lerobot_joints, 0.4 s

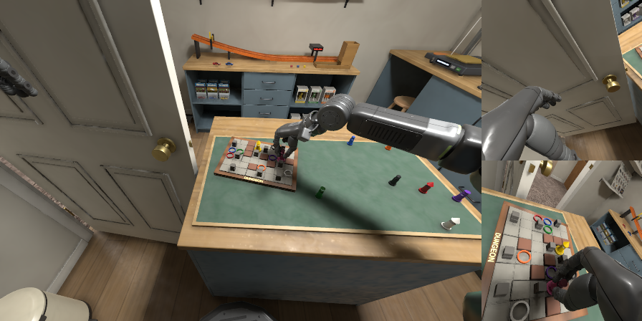R joints 100 56 -97 98 88 -50 6, 552 -220 916, 0 0 -100, 80 60 0, 5, tips 15 35 124, 24 54 125, 6 56 125, -10 43 56, -22 42 51. L joints 120 65 -66 106 -91 103 -140, 427 323 1190, 0 0 -100, -100 0 0, 96, tips 15 12 123, 21 -106 124, 4 -106 125, -13 -107 122, -28 -104 102. Torso joints 238. Base. Camera 123 -11 1329, 70 -10 -70, -13 -99 1
{"right_j1.pos": 99.7, "right_j2.pos": 55.5, "right_j3.pos": -96.6, "right_j4.pos": 97.5, "right_j5.pos": 88.3, "right_j6.pos": -49.7, "right_j7.pos": 6.3, "right_grip.pos": 5, "right_thumb_x.pos": 15.1, "right_thumb_y.pos": 35.5, "right_thumb_z.pos": 124.1, "right_index_x.pos": 24.1, "right_index_y.pos": 54.5, "right_index_z.pos": 125.5, "right_middle_x.pos": 6.3, "right_middle_y.pos": 56.4, "right_middle_z.pos": 125.2, "right_ring_x.pos": -9.8, "right_ring_y.pos": 43.4, "right_ring_z.pos": 55.5, "right_little_x.pos": -22.1, "right_little_y.pos": 42.0, "right_little_z.pos": 50.8, "left_j1.pos": 120.0, "left_j2.pos": 65.1, "left_j3.pos": -66.2, "left_j4.pos": 106.5, "left_j5.pos": -91.5, "left_j6.pos": 103.4, "left_j7.pos": -139.8, "left_grip.pos": 100, "left_thumb_x.pos": 15.1, "left_thumb_y.pos": 12.0, "left_thumb_z.pos": 123.1, "left_index_x.pos": 21.1, "left_index_y.pos": -105.6, "left_index_z.pos": 124.2, "left_middle_x.pos": 4.0, "left_middle_y.pos": -106.2, "left_middle_z.pos": 125.3, "left_ring_x.pos": -12.6, "left_ring_y.pos": -106.9, "left_ring_z.pos": 121.5, "left_little_x.pos": -28.2, "left_little_y.pos": -104.4, "left_little_z.pos": 102.2, "t1.pos": 237.6, "forward.pos": 0.0, "left.pos": 0.0, "turn_left.pos": 0.0}

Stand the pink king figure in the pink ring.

{"right_j1.pos": 100.4, "right_j2.pos": 55.6, "right_j3.pos": -96.1, "right_j4.pos": 97.6, "right_j5.pos": 88.8, "right_j6.pos": -50.7, "right_j7.pos": 6.3, "right_grip.pos": 0, "right_thumb_x.pos": 16.9, "right_thumb_y.pos": 47.5, "right_thumb_z.pos": 120.4, "right_index_x.pos": 22.4, "right_index_y.pos": 48.3, "right_index_z.pos": 123.5, "right_middle_x.pos": 5.3, "right_middle_y.pos": 49.4, "right_middle_z.pos": 122.2, "right_ring_x.pos": -9.9, "right_ring_y.pos": 42.8, "right_ring_z.pos": 55.8, "right_little_x.pos": -21.8, "right_little_y.pos": 42.0, "right_little_z.pos": 50.8, "left_j1.pos": 120.0, "left_j2.pos": 65.1, "left_j3.pos": -66.2, "left_j4.pos": 106.4, "left_j5.pos": -91.5, "left_j6.pos": 103.4, "left_j7.pos": -139.8, "left_grip.pos": 100, "left_thumb_x.pos": 15.0, "left_thumb_y.pos": 12.0, "left_thumb_z.pos": 123.1, "left_index_x.pos": 21.1, "left_index_y.pos": -105.6, "left_index_z.pos": 124.2, "left_middle_x.pos": 4.0, "left_middle_y.pos": -106.2, "left_middle_z.pos": 125.3, "left_ring_x.pos": -12.6, "left_ring_y.pos": -106.9, "left_ring_z.pos": 121.5, "left_little_x.pos": -28.2, "left_little_y.pos": -104.4, "left_little_z.pos": 102.2, "t1.pos": 237.6, "forward.pos": 0.0, "left.pos": 0.0, "turn_left.pos": 0.0}
